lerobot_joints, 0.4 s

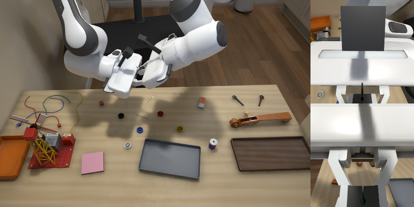R joints -12 26 23 115 107 55 35, 698 -123 210, 42 90 -13, 91 -42 0, 25. L joints 4 62 47 55 15 69 -91, 696 -129 248, -34 -74 -57, -91 42 0, 1. Camera 1274 -221 738, -64 15 -75, 23 97 -1
{"right_j1.pos": -11.8, "right_j2.pos": 25.9, "right_j3.pos": 23.3, "right_j4.pos": 115.3, "right_j5.pos": 107.5, "right_j6.pos": 55.1, "right_j7.pos": 34.5, "right_grip.pos": 31, "left_j1.pos": 4.0, "left_j2.pos": 62.0, "left_j3.pos": 47.2, "left_j4.pos": 54.7, "left_j5.pos": 15.4, "left_j6.pos": 68.9, "left_j7.pos": -91.0, "left_grip.pos": 1}

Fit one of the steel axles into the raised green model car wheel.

{"right_j1.pos": -11.8, "right_j2.pos": 25.9, "right_j3.pos": 23.3, "right_j4.pos": 115.4, "right_j5.pos": 107.5, "right_j6.pos": 55.1, "right_j7.pos": 34.5, "right_grip.pos": 0, "left_j1.pos": 3.6, "left_j2.pos": 62.1, "left_j3.pos": 47.2, "left_j4.pos": 55.2, "left_j5.pos": 15.4, "left_j6.pos": 68.7, "left_j7.pos": -91.3, "left_grip.pos": 1}
